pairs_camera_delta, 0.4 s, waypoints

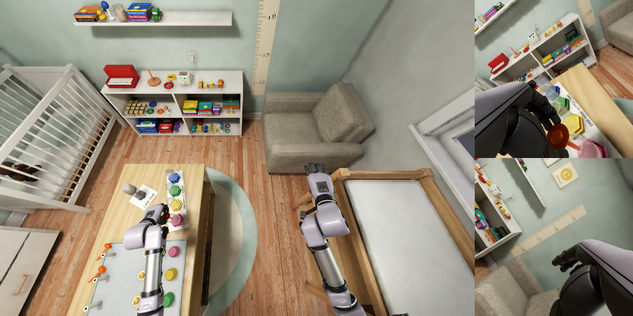R 315 92 677, 30 -3 96, -19 -98 3, 96, tips 15 -12 123, 26 105 124, 5 106 125, -16 106 122, -40 102 103. L -357 288 789, 2 49 87, 17 86 -49, 33, tips 14 -22 124, 23 -70 125, 5 -70 125, -12 -41 61, -27 -39 55. Base. Camera 1800, 0 -49 -87

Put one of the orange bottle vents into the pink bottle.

R: position x=+0 y=+0 z=+0 | L: position x=+0 y=+20 z=+35 rotation rx=+0.2 ry=-0.1 rz=+0.0 grip=-15 thumb thumb_x=+0 thumb_y=-5 thumb_z=-1 index index_x=+0 index_y=+3 index_z=+0 middle middle_x=+0 middle_y=+2 middle_z=-1 ring ring_x=+0 ring_y=+0 ring_z=+0 little little_x=+0 little_y=+0 little_z=+0 | base forward=+0 left=+0 turn_left=+0.0
